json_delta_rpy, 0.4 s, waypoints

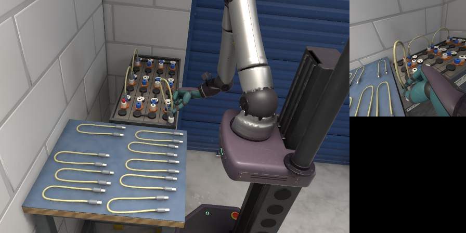R 326 -214 76, 51 55 -66, 74 -67 0, 0, tips 16 36 124, 17 53 126, 7 44 68, -10 41 60, -21 40 55. Base. Camera 331 764 792, -1 -79 -61, -99 -5 9

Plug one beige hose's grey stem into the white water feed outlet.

{"arm": {"position": {"x": -1.7, "y": 2.1, "z": -17.9}, "rotation": {"roll": -0.3, "pitch": 0.4, "yaw": 0.0}, "thumb": {"thumb_x": 0.0, "thumb_y": 14.5, "thumb_z": -4.4}, "index": {"index_x": 1.6, "index_y": -17.2, "index_z": -6.4}, "middle": {"middle_x": 0.0, "middle_y": 0.0, "middle_z": -0.6}, "ring": {"ring_x": -1.0, "ring_y": 1.2, "ring_z": -1.1}, "little": {"little_x": 0.3, "little_y": 0.4, "little_z": -0.4}}}
